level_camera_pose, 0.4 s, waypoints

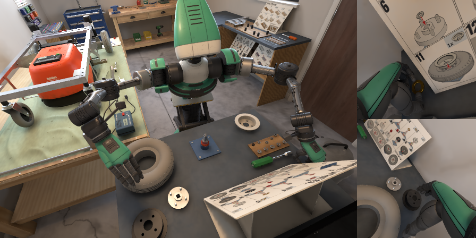R -203 492 299, 0 100 0, 74 0 -68, 96, tips 15 -12 123, 21 106 124, 4 106 125, -13 107 122, -28 104 102. L 496 690 383, -1 100 -1, -50 0 87, 18, tips 17 -23 107, 17 -68 108, 6 -45 64, -10 -42 58, -21 -42 52. Base. Camera 690, -5 69 73, 100 7 0
R449623325500600500574500432096t500500500i500500500m500500500r500500500l500500500 L624672346499600499450500587018t500500500i500500500m500500500r500500500l500500500 B500500500

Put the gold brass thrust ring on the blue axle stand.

L624633346499600499450500587003t500497499i501505498r500501500
